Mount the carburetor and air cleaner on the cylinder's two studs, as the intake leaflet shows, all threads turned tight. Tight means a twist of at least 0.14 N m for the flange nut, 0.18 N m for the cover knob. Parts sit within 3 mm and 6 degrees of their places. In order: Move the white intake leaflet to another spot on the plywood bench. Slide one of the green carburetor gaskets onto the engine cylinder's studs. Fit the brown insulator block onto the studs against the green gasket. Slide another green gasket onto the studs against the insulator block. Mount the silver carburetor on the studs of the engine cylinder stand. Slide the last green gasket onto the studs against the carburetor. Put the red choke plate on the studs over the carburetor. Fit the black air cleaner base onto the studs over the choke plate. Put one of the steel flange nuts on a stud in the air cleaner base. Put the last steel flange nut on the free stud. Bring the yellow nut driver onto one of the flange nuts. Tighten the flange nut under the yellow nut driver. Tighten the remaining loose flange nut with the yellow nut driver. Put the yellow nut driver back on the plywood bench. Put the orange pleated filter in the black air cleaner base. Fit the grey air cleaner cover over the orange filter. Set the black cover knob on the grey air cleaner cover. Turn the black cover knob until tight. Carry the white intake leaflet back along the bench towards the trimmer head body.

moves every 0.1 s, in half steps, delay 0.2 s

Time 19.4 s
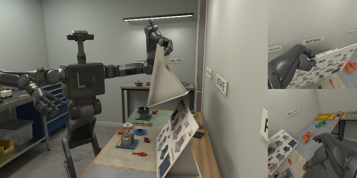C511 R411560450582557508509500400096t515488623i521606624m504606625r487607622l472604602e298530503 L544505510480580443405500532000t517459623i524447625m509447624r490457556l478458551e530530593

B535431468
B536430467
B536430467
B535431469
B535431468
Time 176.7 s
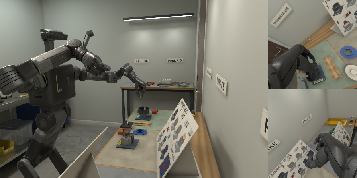C511 R480520454582557508510500400030t516516607i516577608m506544574r491541566l478539559e382524430 L514581576500600499402500521000t515465624i516444626m507456567r490458559l478460554e458557648

L458510382500490500500
L457512380500490500500
L460512381500490500500t500501500i500497500m499500506r500501503l500501503
L460512385500492500500
L472508424500494500500m500500505
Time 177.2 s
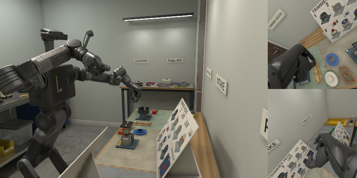C511 R479520454582557508510500400030t516516607i516577608m506544574r491541566l478539559e382524430 L504584547500600500401500513000t516461624i517448625m507456568r490459560l478460555e464558623

L486502467r500500502l501500502
Lm500501501r500500502
Lr500500502l501500502
L498498505500500500500r500500502
R498498501 Ll500500501
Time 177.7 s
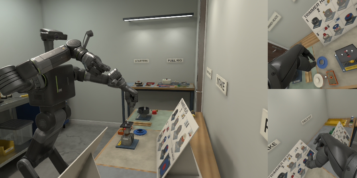C511 R479520454582557508510500400030t516516607i516577608m506544574r491541566l478539559e383524430 L500585534500600500400500509000t516462624i516445625m506457574r490460565l479461559e464559613

hold
hold
hold
L488528516502504499500t499503500i499497500
L479558528504510500500t500509501i499491500
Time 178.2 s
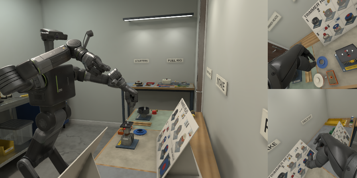C511 R479520454582557508510500400030t516516607i516577608m506544574r491541566l478539559e382524430 L500585534500600500400500509000t516462624i517445625m506457574r490460566l479461560e464558613

L468584538506514499500t500510500i499490500
L467586539506514499500t500507500
L465590540506514499500t500503500
L466588537506514499500e480536547
L469584535506512499500
